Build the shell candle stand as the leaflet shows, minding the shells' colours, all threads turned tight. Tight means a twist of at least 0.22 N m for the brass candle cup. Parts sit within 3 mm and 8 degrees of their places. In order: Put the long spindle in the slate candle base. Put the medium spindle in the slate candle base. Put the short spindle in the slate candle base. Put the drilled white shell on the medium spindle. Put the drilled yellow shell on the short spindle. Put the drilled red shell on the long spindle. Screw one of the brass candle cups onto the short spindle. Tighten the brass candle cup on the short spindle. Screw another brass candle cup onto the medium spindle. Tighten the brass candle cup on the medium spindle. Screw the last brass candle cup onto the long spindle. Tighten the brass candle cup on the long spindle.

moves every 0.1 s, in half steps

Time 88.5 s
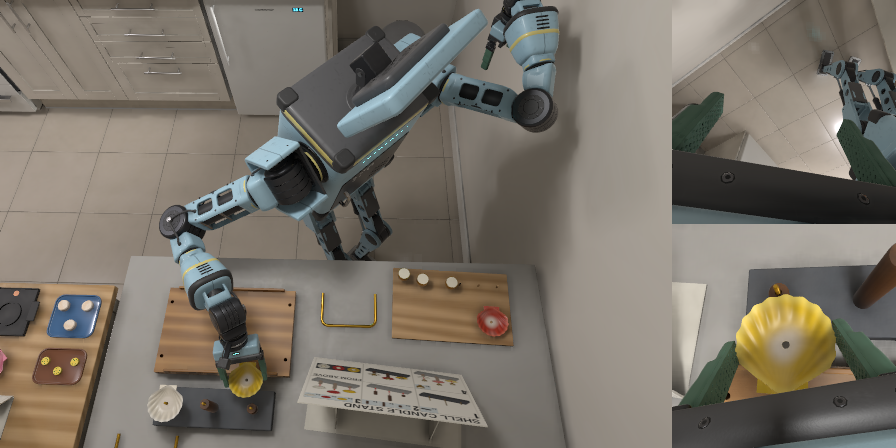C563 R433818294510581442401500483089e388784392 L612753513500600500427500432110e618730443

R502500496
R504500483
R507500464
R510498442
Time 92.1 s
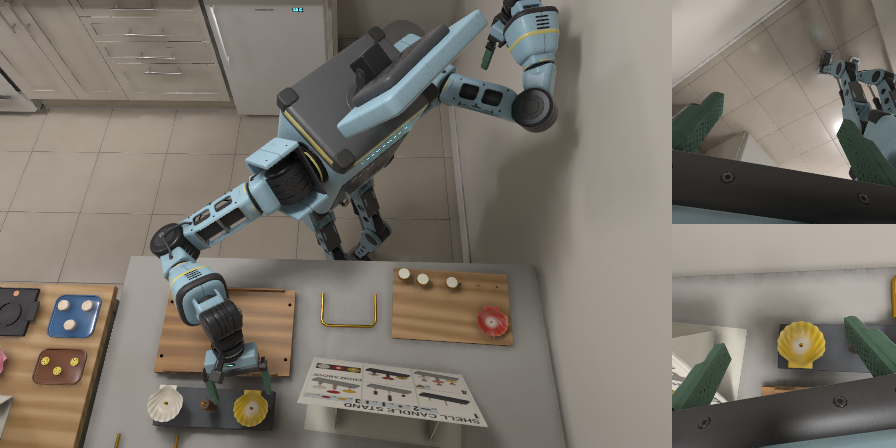C563 R440781282511580441401500483110e391770369 L612753513500600500427500432110e618730443

R588462531503500500500e518468454
R598484535
R602496537503502500500
R602496537
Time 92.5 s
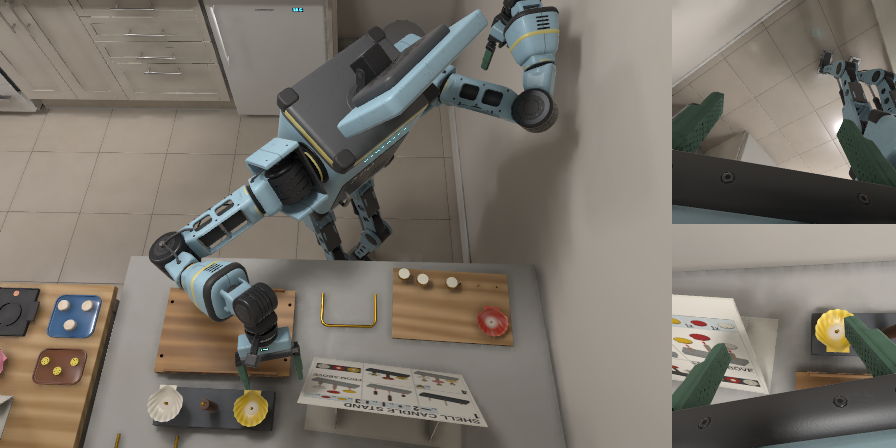C563 R460776289510580441401500484110e395762359 L612753513500600500427500432110e618730443

R603502538
R604502540
R603500538503500500500
R603500538
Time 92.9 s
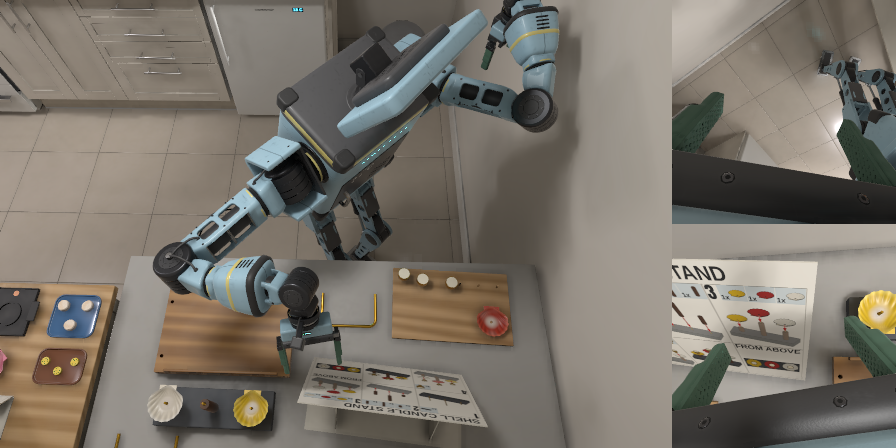C563 R483776297509581442401500484110e405751346 L612753513500600500427500432110e618730443

R602500537
R602500537e583438443
R603500538e594434449
R603498538
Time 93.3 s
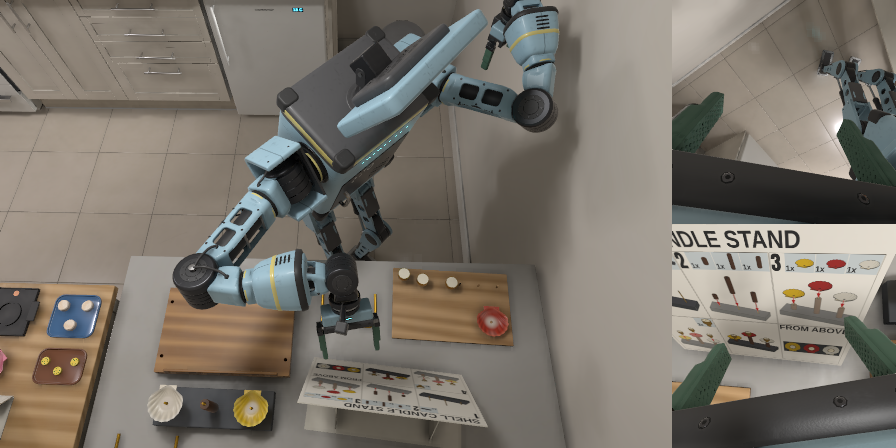C563 R502776304509581442401500484110e423737334 L612753513500600500427500432110e618730443

R603500538503500500500
R602500537
R602500537e613456481
R603500538
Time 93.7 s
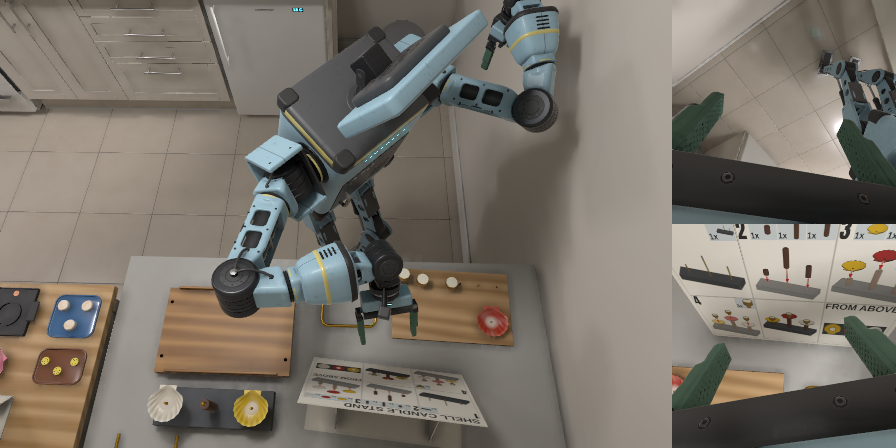C563 R524776313509582443401500484110e447727328 L612753513500600500427500432110e618730443

R603500538501500499500
R603504538
R605498537e614480512
R603498538501500501500
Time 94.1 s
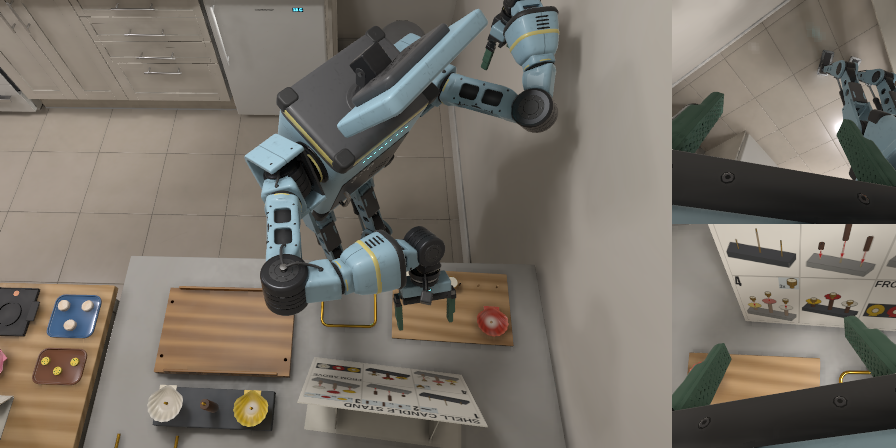C563 R550776322509582444401500485110e472722328 L612753513500600500427500432110e618730443

R600498538
R603500538501500499500
R602502537
R603500538
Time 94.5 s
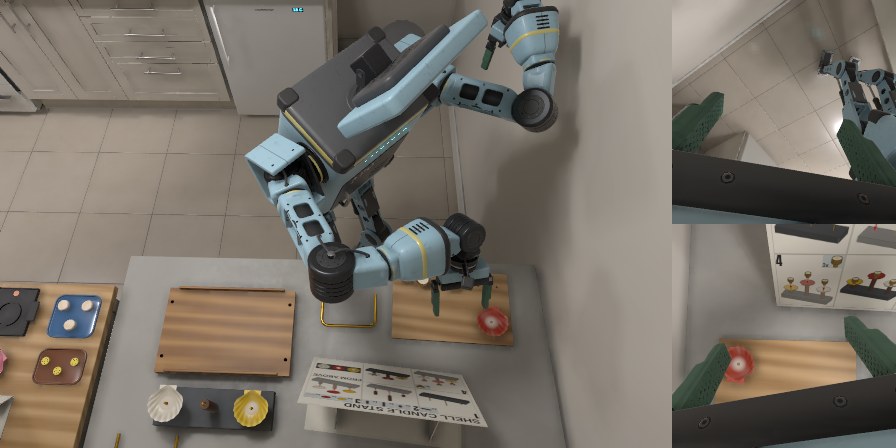C563 R569776329508583445401500485110e495722334 L612753513500600500427500432110e618730443

R602500537500500500500e595504551
R603504538e594508558
R602510537501500499500e592518562
R592530532
